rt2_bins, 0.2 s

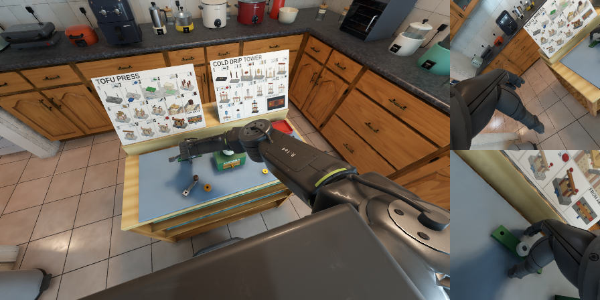R 592 26 804, 0 -1 -100, 100 2 0, 77, tips 13 -4 104, 19 83 105, 5 90 104, -8 33 54, -18 33 50. L 326 489 1186, 0 0 -100, -100 0 0, 81, tips 13 10 103, 18 -89 104, 3 -89 105, -11 -90 102, -24 -88 86. Base. Head -17 54. Camera 122 -19 1464, 56 -17 -81, -29 -96 0

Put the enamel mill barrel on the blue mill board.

0 128 128 158 128 128 128 25 128 128 128 128 128 128 128 126 128 128 128 129 128 128 128 128 128 128 128 128 128 0 128 128 128 128 128 128 128 128 128 128 128 128 128 128 128 128 128 128 128 128
